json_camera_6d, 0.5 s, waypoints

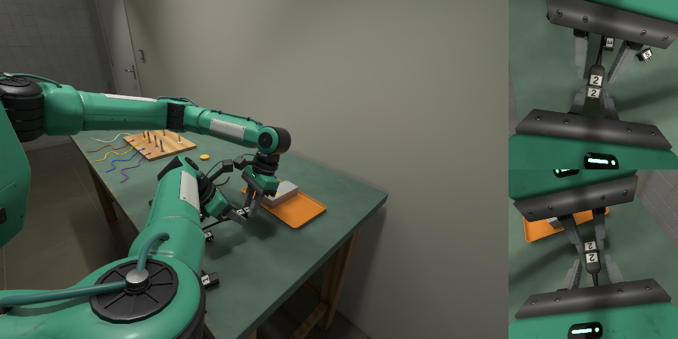R -49 124 667, 56 52 64, 48 42 -77, 44. L -15 113 683, -31 90 31, -49 -43 76, 27. Camera 510, 2 -88 -48
{"right": {"position": [-0.049, 0.124, 0.667], "rotation": [0.672, -0.741, 0.017, 0.484, 0.421, -0.767], "gripper": 0.044}, "left": {"position": [-0.015, 0.113, 0.683], "rotation": [-0.812, -0.085, -0.577, -0.493, -0.429, 0.757], "gripper": 0.027}}

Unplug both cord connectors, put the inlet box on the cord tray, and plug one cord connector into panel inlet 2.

{"right": {"position": [-0.088, 0.065, 0.610], "rotation": [0.671, -0.741, 0.016, 0.484, 0.421, -0.767], "gripper": 0.044}, "left": {"position": [-0.012, 0.101, 0.727], "rotation": [-0.836, -0.109, -0.538, -0.445, -0.440, 0.780], "gripper": 0.014}}
